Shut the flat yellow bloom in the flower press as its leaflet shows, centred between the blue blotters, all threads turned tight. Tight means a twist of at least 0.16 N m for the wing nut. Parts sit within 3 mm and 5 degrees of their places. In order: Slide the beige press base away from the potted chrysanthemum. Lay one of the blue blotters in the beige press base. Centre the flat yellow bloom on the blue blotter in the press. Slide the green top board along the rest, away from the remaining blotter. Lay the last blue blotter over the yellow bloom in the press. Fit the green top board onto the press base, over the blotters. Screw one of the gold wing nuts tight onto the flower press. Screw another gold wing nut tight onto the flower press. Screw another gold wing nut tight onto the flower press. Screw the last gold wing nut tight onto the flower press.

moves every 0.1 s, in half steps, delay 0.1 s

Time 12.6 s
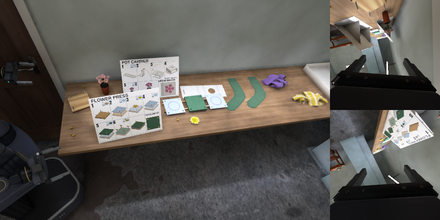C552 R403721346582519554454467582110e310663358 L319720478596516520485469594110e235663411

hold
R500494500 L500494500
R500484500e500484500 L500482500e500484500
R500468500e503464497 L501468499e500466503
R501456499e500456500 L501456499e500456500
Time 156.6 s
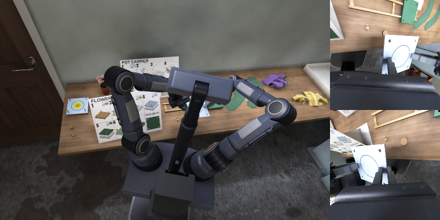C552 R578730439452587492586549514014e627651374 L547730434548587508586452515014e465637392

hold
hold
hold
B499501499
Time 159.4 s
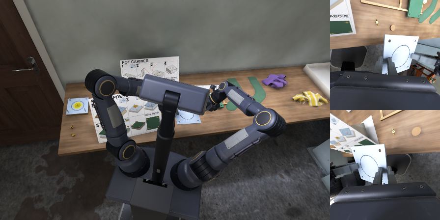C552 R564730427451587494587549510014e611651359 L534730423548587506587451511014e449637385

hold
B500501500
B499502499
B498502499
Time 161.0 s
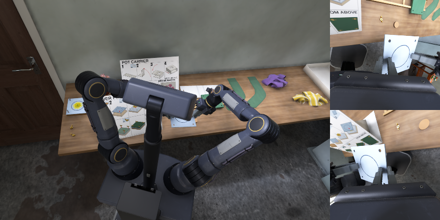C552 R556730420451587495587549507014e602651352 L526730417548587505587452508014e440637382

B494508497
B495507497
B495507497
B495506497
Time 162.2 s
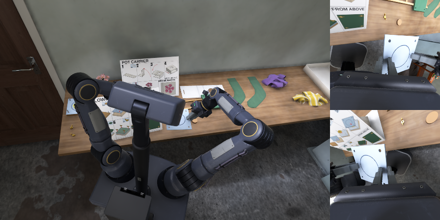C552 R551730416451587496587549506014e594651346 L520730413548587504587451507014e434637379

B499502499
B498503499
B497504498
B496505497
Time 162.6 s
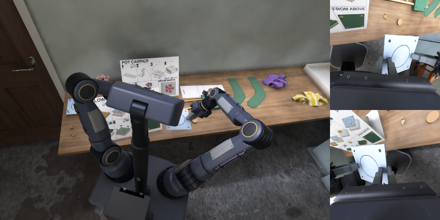C552 R550730415451587496587549506014e593651346 L519730413548587504587452507014e433637379

B495505498
B495506498
B495507497
B494507497
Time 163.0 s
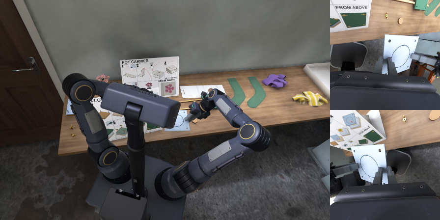C552 R548730413451587497587549505014e591651344 L517730411548587504587452506014e430637378

B494507497
B494508497
B493509496
B493508496
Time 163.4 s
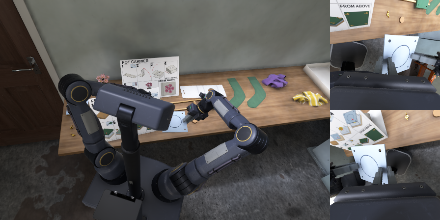C552 R545730411451587497587549504014e587651341 L514730409548587503587452505014e427637377

B493508496
B494508497
B494507497
B494507497
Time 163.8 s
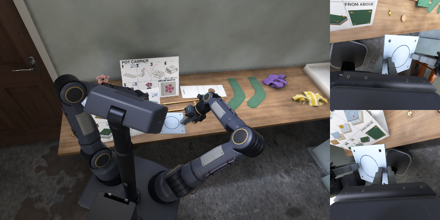C552 R541730408451587498587549503014e583651338 L510730407548587503587452504014e423637376

B495506497
B495506498
B496505498
B497505498
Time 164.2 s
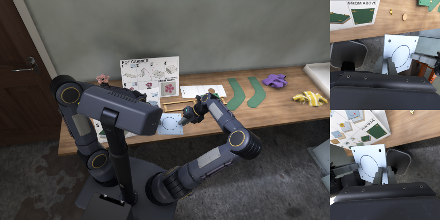C552 R539730407451587498587549502014e580651336 L508730406548587502587452503014e420637375

B497504498
hold
B499501499
hold
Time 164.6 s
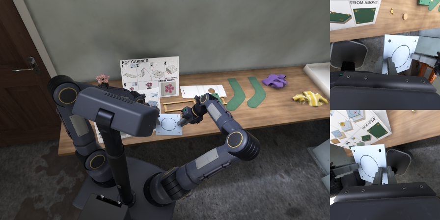C552 R537730406451587498587549502014e578651335 L506730405549587502587451503014e419637374

B499501500
B499501500
B498502499
B497503499
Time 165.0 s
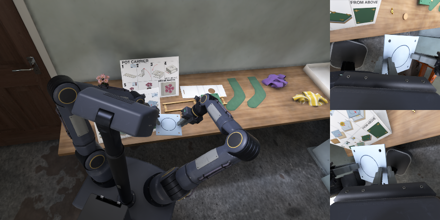C552 R537730405451587498587549502014e577651334 L506730404548587502587452503014e418637374

B496504498
B496505498
B496506498
B495507497
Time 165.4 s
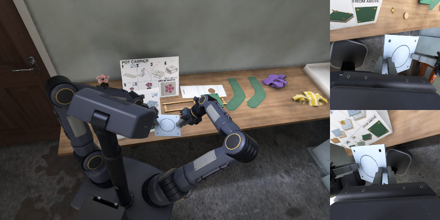C552 R535730404451587499587549501014e575651333 L504730403548587502587452502014e417637374

B494507497
B494507497
B494507497
B494508496
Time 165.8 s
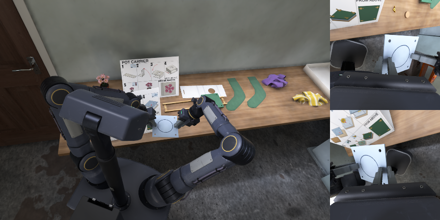C552 R532730402451587499587549501014e572651331 L501730401548587501587452502014e413637373

B494508497
B493508497
B493508497
B494508496
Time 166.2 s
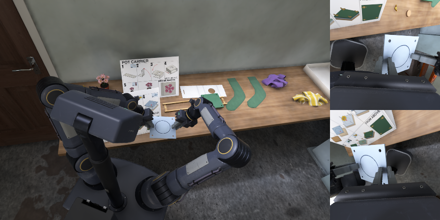C552 R529730400451587500587549500014e568651328 L498730400548587501587452501014e410637372

B494508496
B494507497
B494506498
B495506498
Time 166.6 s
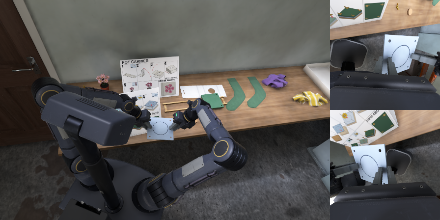C552 R526730398451587500587549499014e564651325 L495730398548587500587452500014e406637371

B496505497
B497505498
B497504499
B498503499
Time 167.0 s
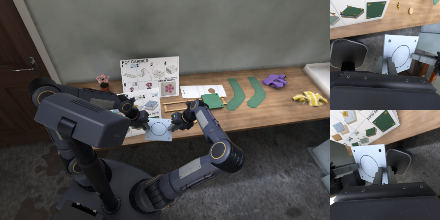C552 R523730396451587500587549498014e561651324 L493730397548587500587452499014e404637370

hold
B499500499
hold
B499501500
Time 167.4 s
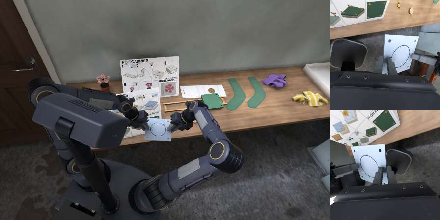C552 R523731396451587500587549498014e560651323 L492730396548587500587452499013e403637370

B498503499
B497503499
B497504498
B496505498
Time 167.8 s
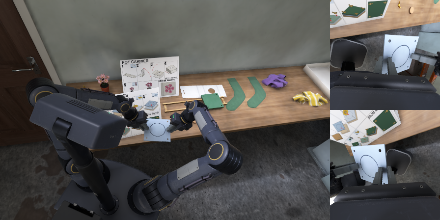C552 R522730395451587501587549498014e559651322 L491730396549587500587451499013e402637370

B496505498
B495506498
B495507497
B494507496
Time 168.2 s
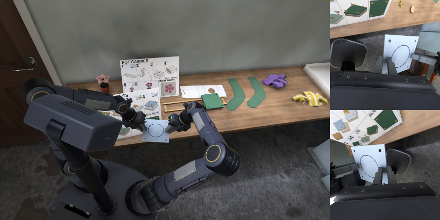C552 R520730394451587501587549497014e556651321 L489730395548587499587452498013e400637369

B494507497
B493508497
B493508496
B493508496
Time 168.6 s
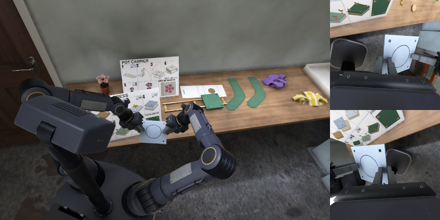C552 R516730392451587501587549496014e552651318 L485730393548587499587452497013e396637368

B494508497
B494508497
B494508497
B494507497
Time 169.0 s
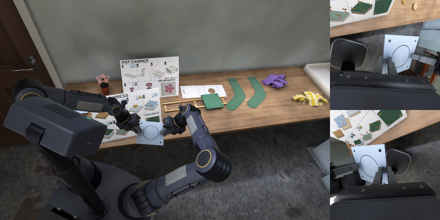C552 R513730390451587502587549495014e548651316 L482730391548587498587452496013e392637367

B495506497
B495506497
B496506498
B496505498
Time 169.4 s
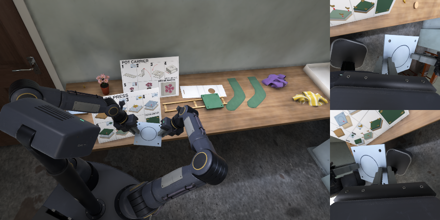C552 R510730388451587502587549495014e544651314 L479730390548587498587452496013e389637367

B497503498
B498502499
B499502500
hold
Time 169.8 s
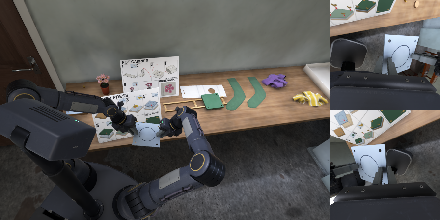C552 R509730387451587503587549494014e542651313 L478730389548587498587452495013e388637366

hold
B499501499
B498502499
B497503499
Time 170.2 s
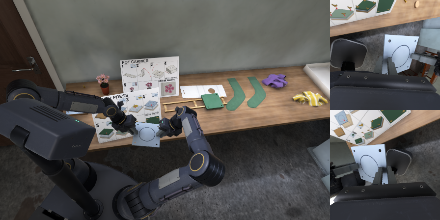C552 R508731387451587503587549494014e542651313 L478730389548588497587452495013e387637366

B496504498
B496505498
B496505498
B495506497
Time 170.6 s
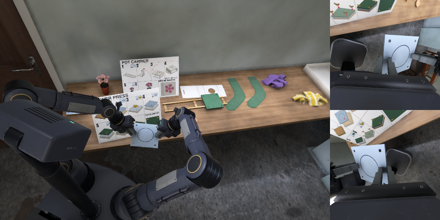C552 R506730386451587503587549494014e540651311 L475730388548587497587452495013e385637366

B494507497
B494507497
B494508497
B494508496
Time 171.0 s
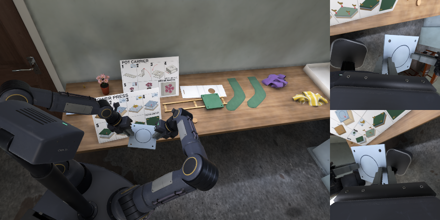C552 R503730384451587503587549493014e536651309 L472730386548587497587452494013e382637365

B493508496
B493508497
B494508497
B494508497
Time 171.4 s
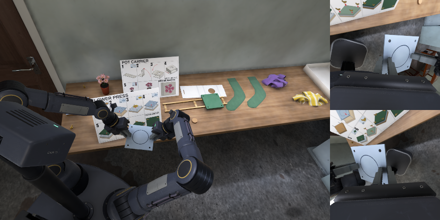C552 R499730382451587504587549492014e532651307 L469730384548587496587452493013e378637364

B494507497
B494507497
B495506497
B495506497
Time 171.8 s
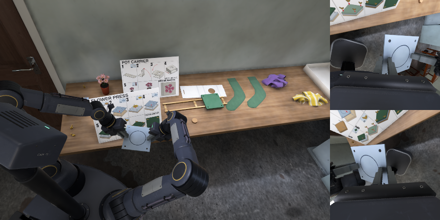C552 R496730380451587504587549491014e528651305 L466730383548587496587452492013e375637364

B496505498
B497504498
B497504498
hold
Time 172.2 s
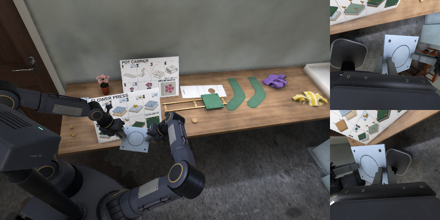C552 R494730379451587505587549491014e525651303 L464730382548587496587452491013e373637364

B499502500
hold
hold
B499501499
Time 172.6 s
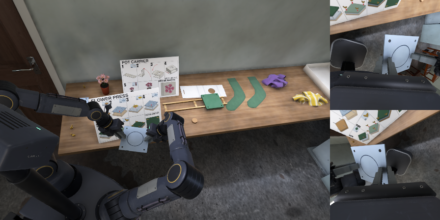C552 R493730379451587505587549490014e524651303 L463730382548587495587452491013e372637364

B498502499
B497503499
B496504498
B496505497
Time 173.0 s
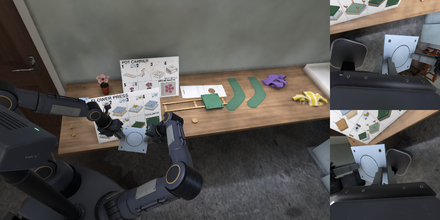C552 R492730378451587505587549490014e523651302 L462730381548587495587452491013e371637363

B496505498
B495506498
B494507497
B494507497
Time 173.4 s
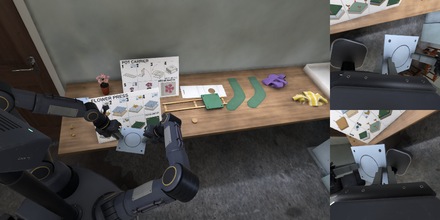C552 R490731377451587505586549490014e520651301 L459730380548587495587452490013e368637363

B494508497
B494508496
B493508496
B493508497
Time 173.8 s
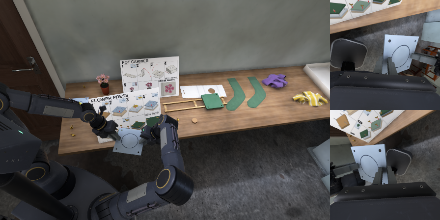C552 R486730375451587506586549489014e516651299 L456730379548587494587452489013e365637362

B493508497
B494508497
B494508497
B494507497
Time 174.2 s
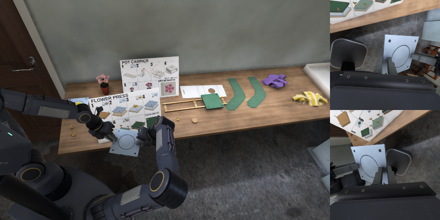C552 R482730373451587506586549488014e511651297 L452730377548587494587452489013e361637362

B494506497
B495506497
B496506497
B496505498
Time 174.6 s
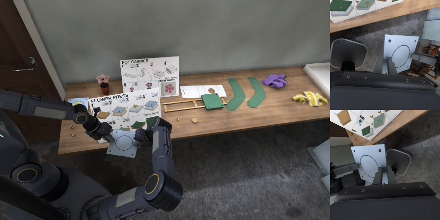C552 R480730372451587507586549487014e507651295 L449730376548587494587452488013e358637361

B496504498
B497503499
B498503499
hold
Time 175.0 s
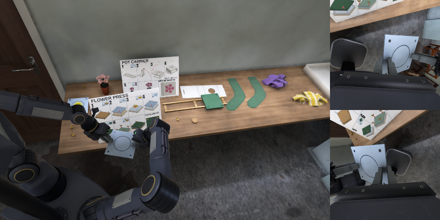C552 R478730371451587507586549487014e505651294 L447730375548587493587452487013e356637361

hold
B499501499
B498502499
B497504498
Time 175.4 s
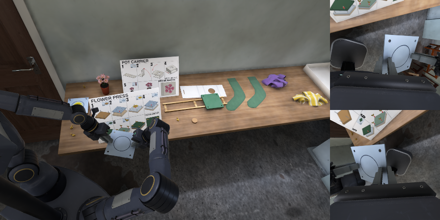C552 R477731371451587507586549486014e504651293 L447730375548588493587452487013e355637361

B495506498
B494508497
B493509496
B492510495
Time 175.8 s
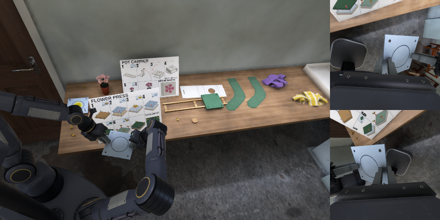C552 R474730369451587508586549486014e501651292 L444730374548587493586452487013e352637361

B491511495
B490512495
B490512495
B489513495
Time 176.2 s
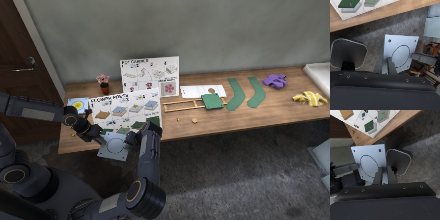C552 R469730367452587508586549484014e495651289 L439730372548587492586452485013e347637360

B489513495
B490513494
B491512495
B491511495
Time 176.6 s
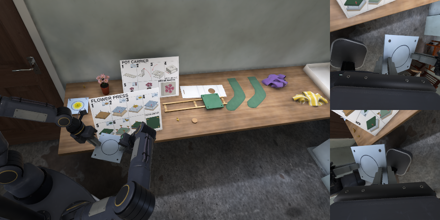C552 R463730364452587509585549483014e488651286 L433730370548587491586451484013e341637360

B491510496
B493509496
B494507497
B495505497
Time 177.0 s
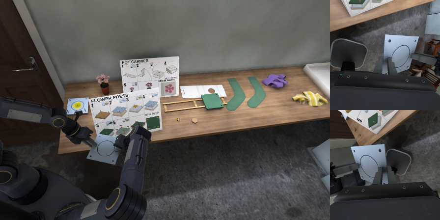C552 R458730362452587510585549482014e482651284 L428730369548587491586451483013e336637359

B496504498
hold
B499501500
B500501500
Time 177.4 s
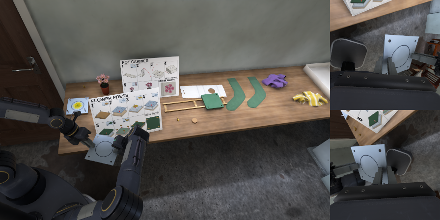C552 R457730362452587510585549481014e479651283 L427730368548587490586451482013e334637359

B500502499
B500503498
B500504497
B500504496
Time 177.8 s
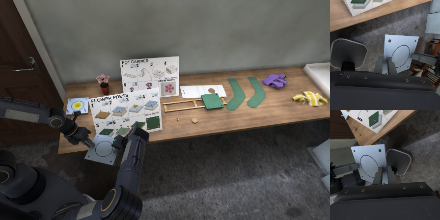C552 R456730362452587510585549481014e479651283 L426730368547587490586452482013e334637360

B499505496
B499506496
B499507495
B499508494
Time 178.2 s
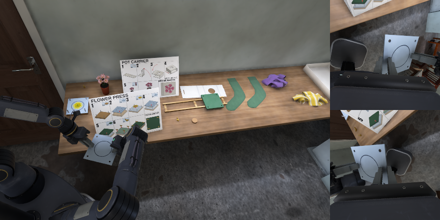C552 R455730362452587511585549480014e476651283 L425730368547587490585452481013e332637361

B499509493
B500509493
B500509493
B499509493
